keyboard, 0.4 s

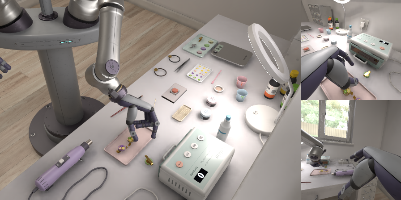R -437 617 727, 70 68 -20, 27 -51 -82, 106, tips 16 -12 136, 28 115 137, 6 116 138, -18 116 134. L 13 782 607, 15 78 -60, -94 -8 -34, 20, tips 16 -22 137, 25 -80 138, 6 -36 98, -11 -31 88. Camera 835, 3 71 70, 100 -4 0

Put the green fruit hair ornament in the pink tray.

L> d4 f5 s31 i2 q5 j1
